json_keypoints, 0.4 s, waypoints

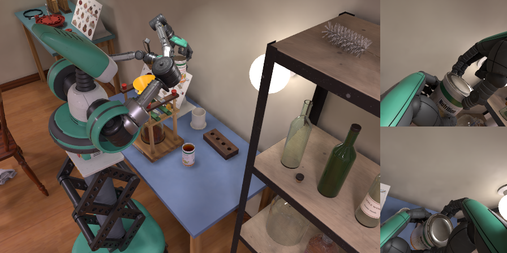R 529 83 1232, -7 -6 -100, 94 -34 -4, 64, tips 15 8 124, 24 88 125, 6 87 126, -10 43 56, -22 42 51. L 524 80 1175, 0 -98 -21, -100 0 0, 58, tips 17 -14 124, 20 -88 127, 4 -87 126, -13 -86 122, -28 -86 110. Base. Camera -311 -1083 2045, 46 59 -66, 79 -61 1
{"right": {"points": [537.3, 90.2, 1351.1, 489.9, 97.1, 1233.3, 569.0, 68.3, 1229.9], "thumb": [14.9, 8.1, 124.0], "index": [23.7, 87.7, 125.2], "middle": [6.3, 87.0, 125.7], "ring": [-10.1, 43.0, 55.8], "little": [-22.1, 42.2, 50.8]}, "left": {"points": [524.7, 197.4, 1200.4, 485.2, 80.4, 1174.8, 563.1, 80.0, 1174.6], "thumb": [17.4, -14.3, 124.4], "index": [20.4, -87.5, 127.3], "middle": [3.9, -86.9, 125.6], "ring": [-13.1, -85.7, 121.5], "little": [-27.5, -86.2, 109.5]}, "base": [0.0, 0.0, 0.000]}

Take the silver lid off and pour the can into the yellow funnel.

{"right": {"points": [535.2, 90.9, 1351.2, 497.1, 94.3, 1232.4, 561.8, 70.9, 1230.9], "thumb": [15.2, 19.9, 124.0], "index": [22.5, 80.9, 125.2], "middle": [5.9, 81.7, 125.3], "ring": [-10.4, 42.4, 56.0], "little": [-21.5, 41.8, 51.1]}, "left": {"points": [524.7, 197.5, 1200.9, 492.6, 80.4, 1175.3, 555.7, 80.2, 1175.2], "thumb": [17.0, -41.9, 118.4], "index": [20.6, -81.8, 127.6], "middle": [4.6, -70.8, 123.3], "ring": [-12.5, -82.8, 121.3]}}
